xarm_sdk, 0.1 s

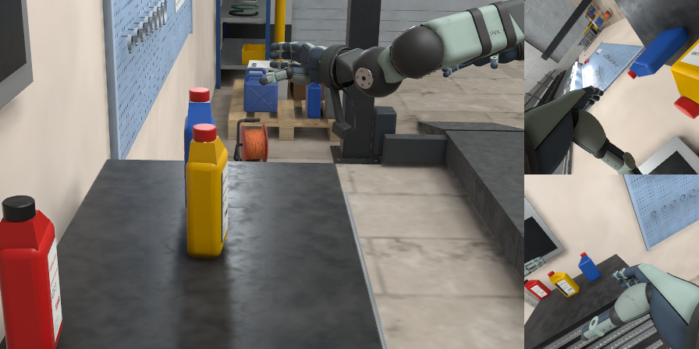R 489 -71 257, -17 94 -28, 98 15 -12, 81, tips 13 -10 103, 18 89 104, 3 90 105, -11 90 102. L 549 438 308, 78 62 -8, -62 78 0, 81, tips 12 31 89, 18 -110 90, 3 -110 91, -11 -111 87. Camera -295 1283 576, 66 -67 -34, -70 -71 2
right.set_servo_cartesian([489.4, -71.5, 257.5, -157.6, -72.1, 77.1])
right.set_gripper_position(850)
right.move_thumb(12.5, -10.3, 103.3)
right.move_index(17.8, 89.0, 104.3)
right.move_middle(3.3, 89.6, 105.3)
right.move_ring(-10.6, 89.9, 102.2)
left.set_servo_cartesian([549.1, 438.4, 307.9, 178.5, 85.3, -143.1])
left.set_gripper_position(850)
left.move_thumb(12.3, 31.0, 88.8)
left.move_index(17.8, -109.7, 89.9)
left.move_middle(3.1, -110.3, 90.8)
left.move_ring(-10.8, -110.9, 87.3)

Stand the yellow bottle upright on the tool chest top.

finish()
